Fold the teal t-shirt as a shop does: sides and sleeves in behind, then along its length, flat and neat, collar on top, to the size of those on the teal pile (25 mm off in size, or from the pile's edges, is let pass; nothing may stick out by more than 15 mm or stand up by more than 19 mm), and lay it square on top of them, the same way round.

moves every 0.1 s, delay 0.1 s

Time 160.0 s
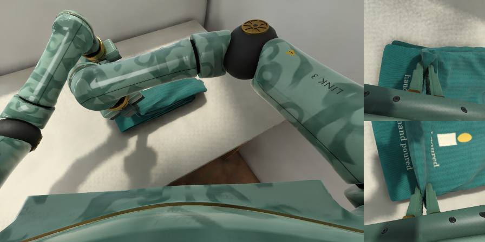C561 R453603318502592538583477551008e523542307 L428605362501592538588481543008e395579282

R494509494 L494509495501497501500
R494508494500500502500 L495508495
R494507495500501502500 L494508496500498501500
R495506496501501503500 L494507496501497501500
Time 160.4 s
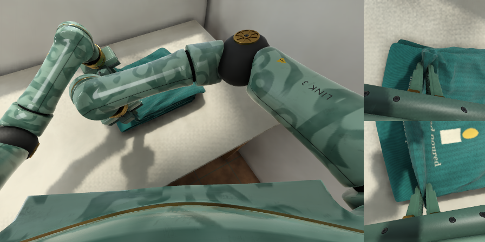C561 R451607316500592539584479550008e521545306 L426609360499592539587481546008e393581278

R495506496501501503500 L495506496501497501500
R495505496 L495505497
R494504496 L494504497
R494503496500500501500 L493503497500499501500
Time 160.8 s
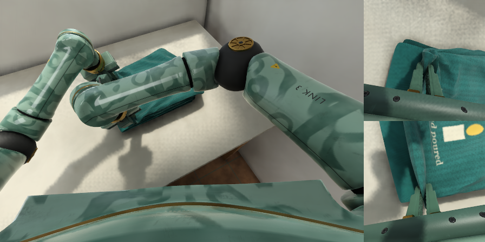C561 R448610315498592540585481549008e520547305 L423612358497592540585481549008e391582276

R494503496 L493503497
R494504497500500502500 L494504498500500501500
R494504497 L494504498
R495503497 L495503499500500501500
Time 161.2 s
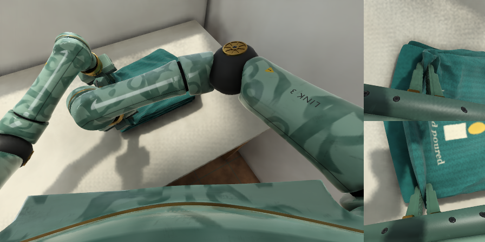C561 R446612314497591541585481549009e518548303 L421613357496591540585482549008e389582274

R496503497 L496502499500499502500
Le503503499
R498502499 L498501500500500501500
hold
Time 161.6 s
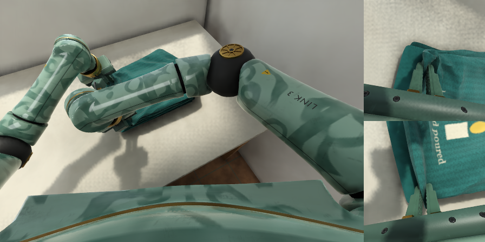C561 R445612314497591541585481549009e516549303 L419614357495591540585483549008e389583274

hold
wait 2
R498500500 L498500501
R497498501 L497498502
R497497502 L497496502
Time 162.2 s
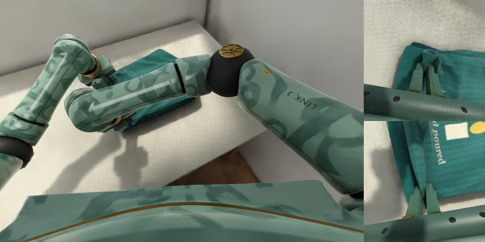C561 R444612314497591541585481549009e516548303 L419613357495591541586483549008e389583274

R497496502500500502510 L497495501500500500510
R496496500500500502507 L496495500500500501507
R496497498499500502514 L496496498499499502513
R495497497499500502500 L495497497499499502500
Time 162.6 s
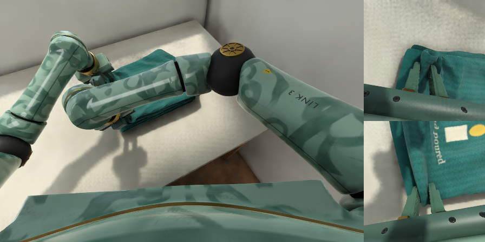C561 R443610314495591540586483549015e516548303 L418612357495591540586484549017e389581274

R494498497499500502526 L495498496499500502513
R494498496498500504500 L494498496498500504500
R494497495497499506513 L494498496497500506513
R494497496497500506500 L494498496496500506500
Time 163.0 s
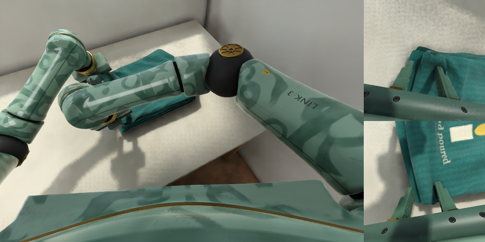C561 R441610313491592538586488549043e516549302 L416611356491592538586488550043e388581274

R493498496497500506500 L494498495496500506500
R492499495497500505500 L493498495497500505500
R493499495497500504500 L493499495498500504500
R493499495497500504500 L493499495498500504500
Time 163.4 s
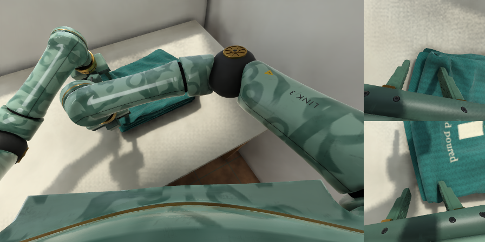C561 R437609311483593534587498550056e518550303 L413610354483593534587498550056e388579276

R493499495498500504500 L493499495497500504500
R493498496498500504500 L493498496497500504500
R493498495498500504500 L492498496498500504500
R493499495498500504500 L493499495498500504500
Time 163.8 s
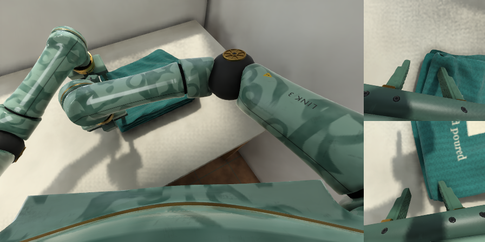C561 R434608309478593530587505550056e518551303 L409610353477593530587505550056e387578276

R494499495498500504500 L494499495498500504500
R495498496497500504500 L495498496498500504500
R495497497497500504500 L495497497497500504500
R496495498 L496494498
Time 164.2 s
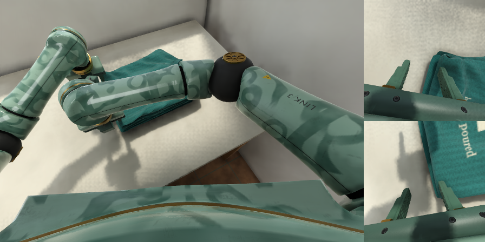C561 R431608307472592527586512549056e518553302 L406609351472592528586512549056e386577276

R497491498499499501500 L498491498499500501500
R498486498499499501500 L498486498499500500500
R498482498498500501500 L498482498498500500500
R498481499 L498481498498499500500
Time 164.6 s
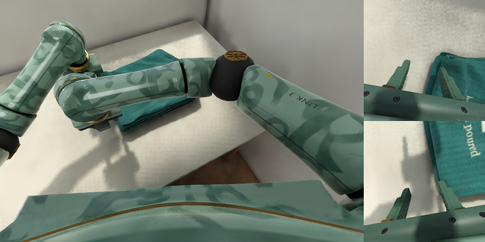C561 R430604307470592525586515550056e518552303 L405605350470592525586515549056e386575277

R498482499499500500500 L498482498498499501500
R499486499498500500500 L499485499
R499490499 L499490499499500500500
L500495499499500500500
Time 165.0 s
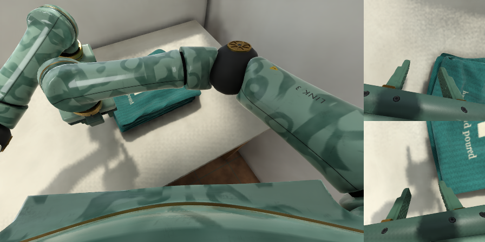C561 R429597306469593522586517549056e518548303 L404598350469592523585517549056e385571280

R500498499
hold
hold
R504499500500496500500 L500499500
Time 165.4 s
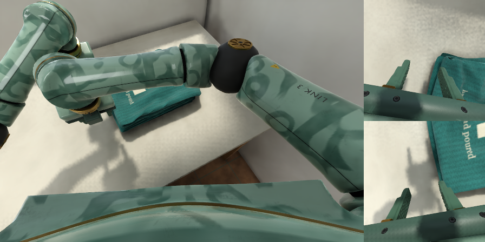C561 R429595306469593522586517549056e518547303 L404597350469592522585517549056e384569281

R508498501501493500500
R515497503502492500500
R521496503502491499500
R527496505501491499500
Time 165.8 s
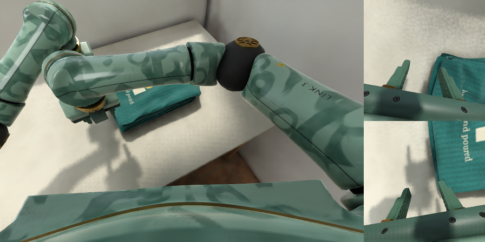C561 R433595307467592521581516556056e522547306 L404597350469592522585517549056e384569281

R532495507501492499500
R536495508501492499500
R538494509501492499500
R540494511502492499500e542503507
